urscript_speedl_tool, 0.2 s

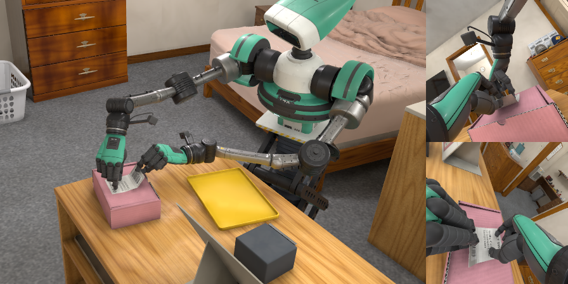R -226 813 1179, 0 100 0, -8 0 -100, 17, tips 14 24 124, 15 69 125, 7 43 74, -10 41 65, -22 39 59. L -162 791 1213, -74 57 -35, 45 81 38, 0, tips 15 -39 125, 16 -55 125, 7 -45 63, -10 -43 56, -22 -42 51. Base. Camera 1717, 3 49 87, 100 -7 0

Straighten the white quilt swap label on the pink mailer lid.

speedl(in_tool([0.000, 0.000, 0.000, 0.00, 0.00, 0.00]), a=5) # right
rq_move(209) # right
set_thumb([0.000, 0.000, 0.000]) # right
set_index([0.000, 0.000, 0.000]) # right
set_middle([0.000, 0.000, 0.000]) # right
set_ring([0.000, 0.000, 0.000]) # right
set_little([0.000, 0.000, 0.000]) # right
speedl(in_tool([0.000, -0.010, 0.000, 0.00, 0.00, 0.00]), a=5) # left
rq_move(243) # left
set_thumb([0.001, 0.036, 0.001]) # left
set_index([-0.001, -0.021, 0.000]) # left
set_middle([0.000, -0.002, 0.015]) # left
set_ring([0.001, 0.006, 0.012]) # left
set_little([-0.002, 0.005, 0.005]) # left
set_base([0.000, 0.000, 0.00])
